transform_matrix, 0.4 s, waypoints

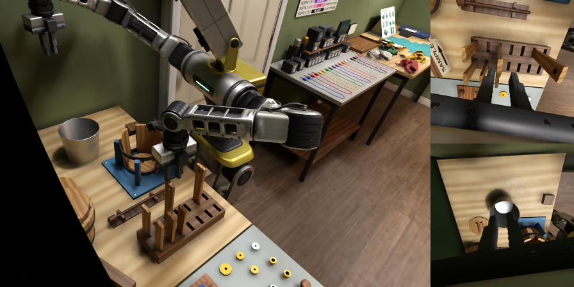R 482 -381 392, 0 0 -100, -96 -28 0, 16. L 356 211 243, -2 -1 -100, -100 0 2, 25. Base. Camera 706 707 864, -55 -55 -62, -78 61 14
right matrix: 0.280 -0.960 0.000 0.482 -0.960 -0.280 0.002 -0.381 -0.002 0.000 -1.000 0.392; gripper: 0.016
left matrix: 0.000 -1.000 -0.018 0.356 -1.000 0.000 -0.012 0.211 0.012 0.018 -1.000 0.243; gripper: 0.025
base: 0.000 0.000 0.000

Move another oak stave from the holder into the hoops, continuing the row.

right matrix: 0.279 -0.960 0.000 0.482 -0.960 -0.279 0.002 -0.381 -0.002 0.000 -1.000 0.392
left matrix: 0.096 -0.995 -0.004 0.355 -0.995 -0.096 0.003 0.270 -0.003 0.004 -1.000 0.204
